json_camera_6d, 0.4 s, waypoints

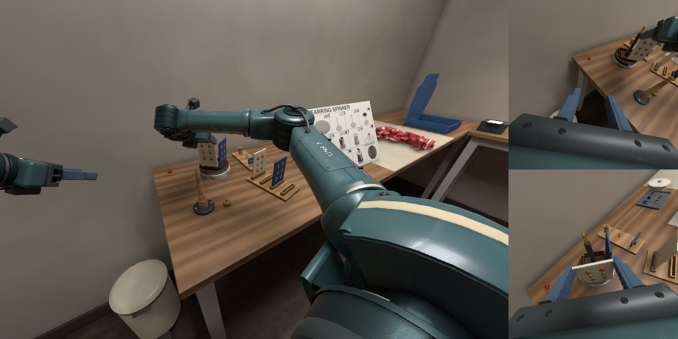R -183 -105 640, 13 8 99, 99 7 -14, 69. L -438 12 447, 22 9 97, 96 13 -23, 45. Base. Head -45 31. Camera 1280, 0 -86 -51
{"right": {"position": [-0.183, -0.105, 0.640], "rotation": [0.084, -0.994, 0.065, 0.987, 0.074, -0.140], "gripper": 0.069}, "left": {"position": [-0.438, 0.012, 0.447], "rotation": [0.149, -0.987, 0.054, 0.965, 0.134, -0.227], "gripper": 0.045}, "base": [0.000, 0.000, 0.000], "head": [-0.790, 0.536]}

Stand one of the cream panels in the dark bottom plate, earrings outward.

{"right": {"position": [-0.195, -0.119, 0.662], "rotation": [0.132, -0.990, 0.057, 0.972, 0.118, -0.201], "gripper": 0.059}, "left": {"position": [-0.438, 0.013, 0.447], "rotation": [0.150, -0.987, 0.053, 0.964, 0.134, -0.228], "gripper": 0.045}, "base": [0.000, 0.000, 0.000], "head": [-0.788, 0.537]}
